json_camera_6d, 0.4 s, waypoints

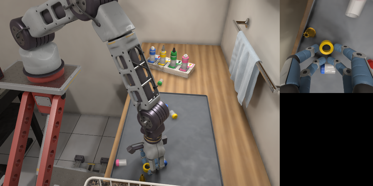R 45 270 835, 2 80 60, -37 -55 75, 33, tips 18 -24 147, 18 25 147, -18 9 147, -18 -9 147. Base. Camera 739, -1 -80 -60
{"arm": {"position": [0.045, 0.270, 0.835], "rotation": [-0.928, 0.235, -0.291, -0.373, -0.551, 0.747], "gripper": 0.033, "thumb": [0.018, -0.024, 0.147], "index": [0.018, 0.025, 0.147], "middle": [-0.018, 0.009, 0.147], "ring": [-0.018, -0.009, 0.147]}, "base": [0.000, 0.000, 0.000]}

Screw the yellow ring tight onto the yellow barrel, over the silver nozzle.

{"arm": {"position": [0.045, 0.269, 0.835], "rotation": [-0.928, 0.237, -0.288, -0.373, -0.557, 0.742], "gripper": 0.014, "thumb": [0.018, -0.021, 0.147], "index": [0.018, 0.021, 0.147], "middle": [-0.018, 0.004, 0.146], "ring": [-0.018, -0.004, 0.147]}, "base": [-0.001, 0.000, 0.000]}
